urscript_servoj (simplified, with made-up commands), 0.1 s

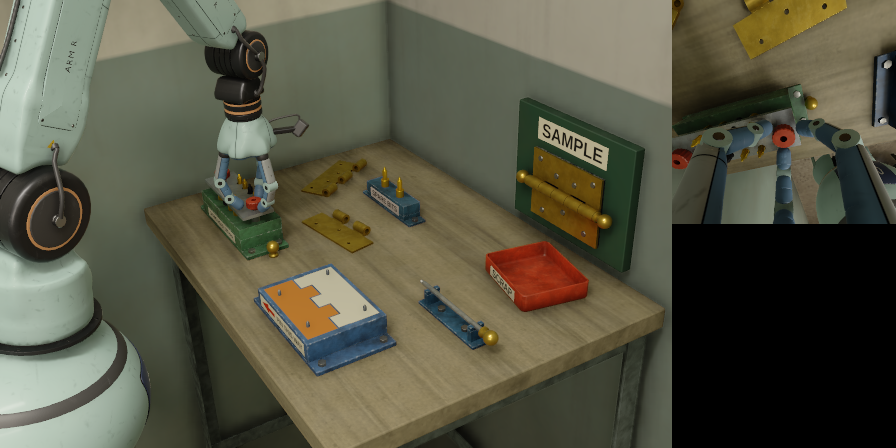R joints -25 14 123 -5 36 165, 338 164 89, -1 0 -100, -73 -69 0, 32, tips 0 -24 146, 20 12 147, -21 12 147. Torso joints 269. Base. Camera -117 -1009 728, 40 78 -49, 87 -49 -6
servoj([-0.4314, 0.2360, 2.1531, -0.0894, 0.6294, 2.8846])
rq_move(198)
set_thumb([0.000, -0.024, 0.146])
set_index([0.020, 0.012, 0.147])
set_middle([-0.021, 0.012, 0.147])
set_torso([0.269])
set_base([0.000, 0.000, 0.0000])

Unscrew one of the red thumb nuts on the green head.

servoj([-0.4313, 0.2358, 2.1533, -0.0891, 0.6290, 2.8908])
set_base([0.000, 0.000, 0.0001])
